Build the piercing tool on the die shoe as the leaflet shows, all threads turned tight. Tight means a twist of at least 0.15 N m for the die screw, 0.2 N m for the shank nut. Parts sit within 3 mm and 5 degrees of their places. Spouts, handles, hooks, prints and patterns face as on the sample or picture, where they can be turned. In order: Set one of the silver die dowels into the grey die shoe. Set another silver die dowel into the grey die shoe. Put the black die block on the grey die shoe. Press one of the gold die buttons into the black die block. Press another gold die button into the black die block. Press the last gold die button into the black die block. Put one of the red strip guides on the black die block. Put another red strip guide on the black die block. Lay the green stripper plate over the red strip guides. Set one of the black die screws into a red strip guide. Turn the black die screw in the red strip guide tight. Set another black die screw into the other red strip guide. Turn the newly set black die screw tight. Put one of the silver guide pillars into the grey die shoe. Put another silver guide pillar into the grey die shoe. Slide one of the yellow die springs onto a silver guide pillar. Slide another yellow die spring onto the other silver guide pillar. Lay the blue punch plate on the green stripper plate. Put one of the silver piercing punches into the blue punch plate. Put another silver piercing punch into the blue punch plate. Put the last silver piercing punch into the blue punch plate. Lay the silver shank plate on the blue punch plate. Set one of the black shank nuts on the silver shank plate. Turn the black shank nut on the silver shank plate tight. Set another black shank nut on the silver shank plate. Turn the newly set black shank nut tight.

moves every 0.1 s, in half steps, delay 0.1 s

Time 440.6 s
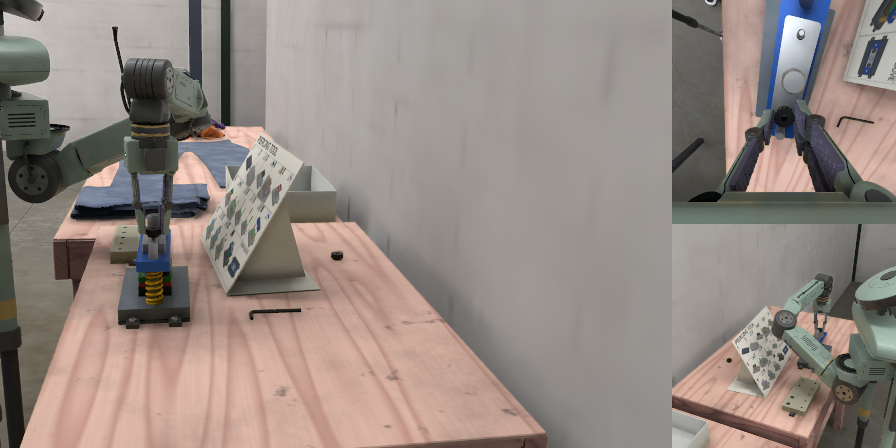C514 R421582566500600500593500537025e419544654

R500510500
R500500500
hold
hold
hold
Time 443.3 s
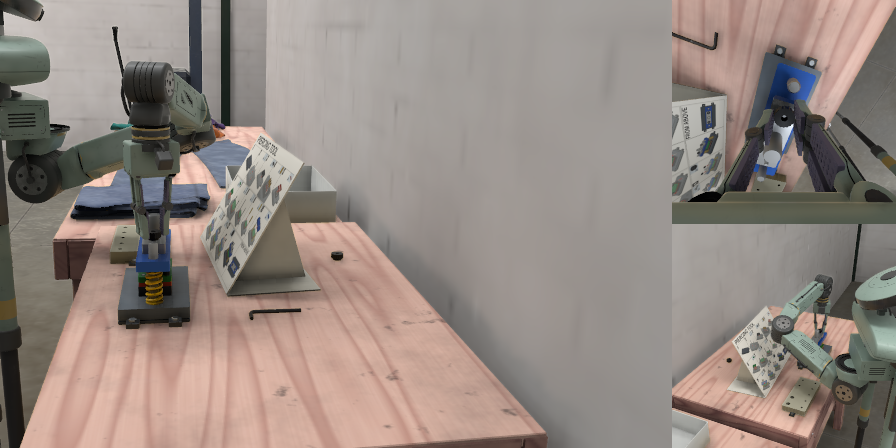C514 R421584566500600500409500459025e422551652

R500500500500544500500
hold
hold
R499500502500500500500
R499500502500500500510
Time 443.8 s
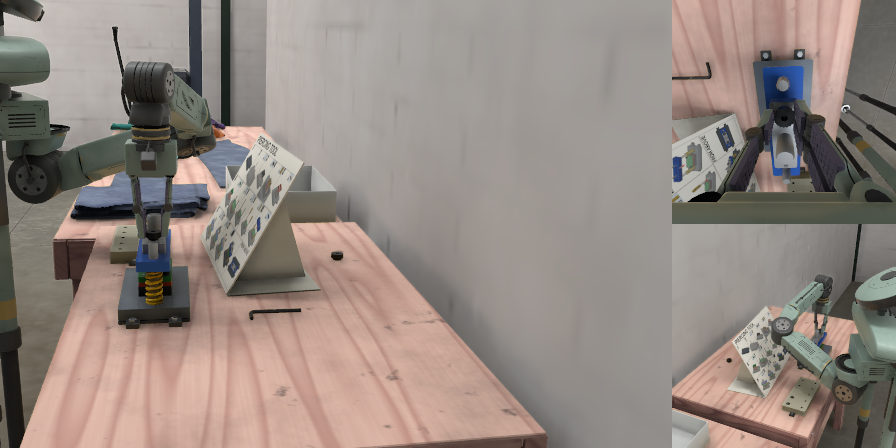C514 R421584566500600500401500484025e423554651

R500500500502496501506
R500500500500490500500
R500500500500468500500
R500500500500442500500e495484507
R500500500500416500500
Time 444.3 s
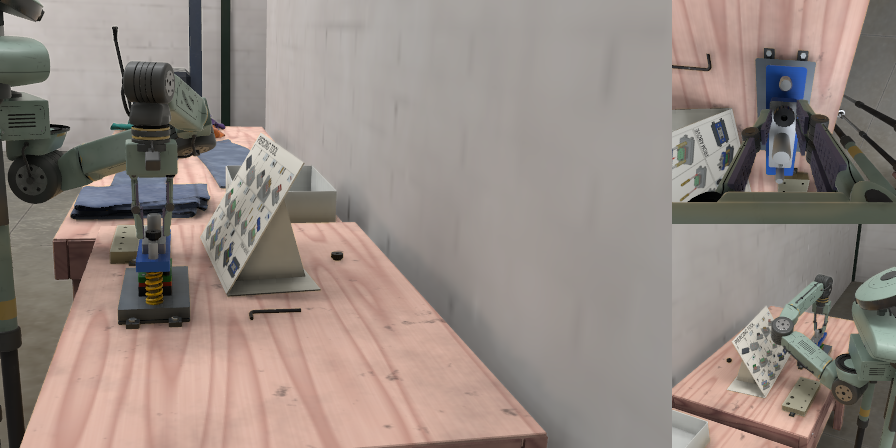C514 R421584566500600500403500475031e423553651

R500500500500398500500e490472510
R500500500500388500500
R500498500500386500500e487468511
R500500500500384500500
R499500502500388500500e486466510
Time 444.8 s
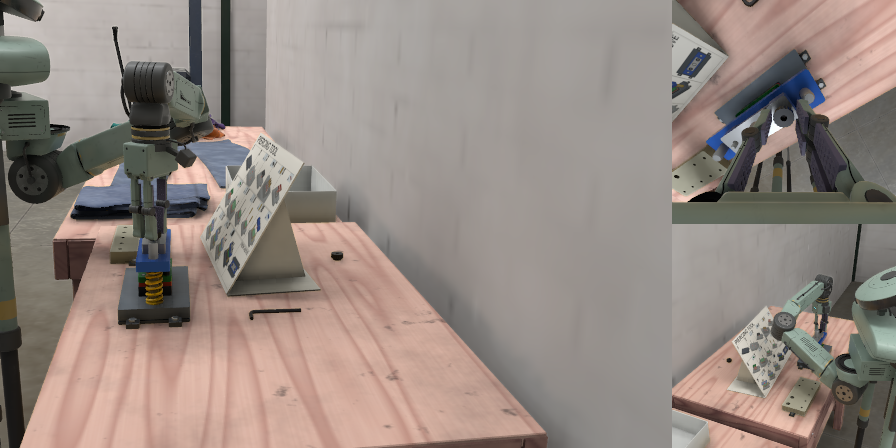C514 R421583566500600500467500405031e420547653

R500500500500386500500e494486505
R500498500500386500500
R500500500500386500500e500502500
R500500500500386500500e500500500
R498500499500386500500
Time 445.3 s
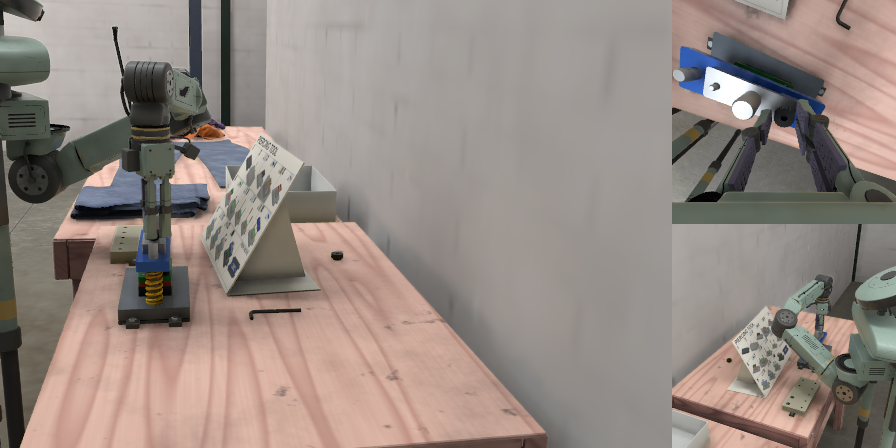C514 R421583566500600500564500423031e418542654

R500500500500386500500e500500500
R500500500500384500500
R500500500500388500500e504508498
R501498498500386500500
R501500496500386500500e503506495
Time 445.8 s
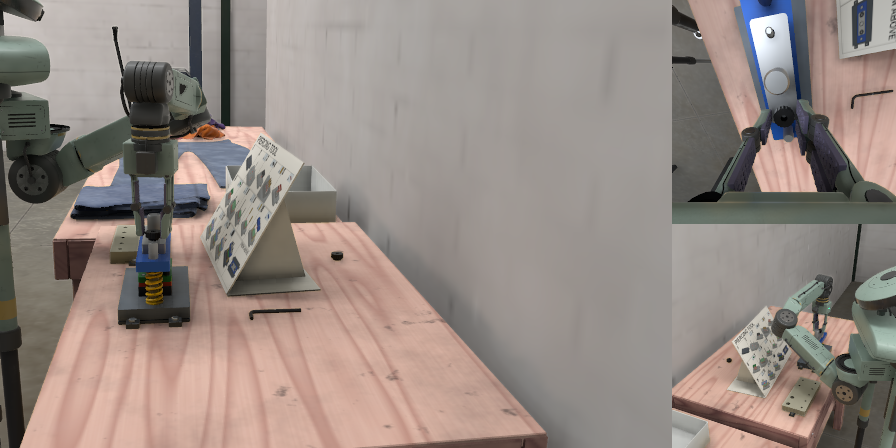C514 R421583566500600500599500514031e418542654

R502500497500388500500
R504500498500386500500e500502497
R504500501500384500500e499500502
R499500502500386500500e503506500
R498500503500388500500e500500503
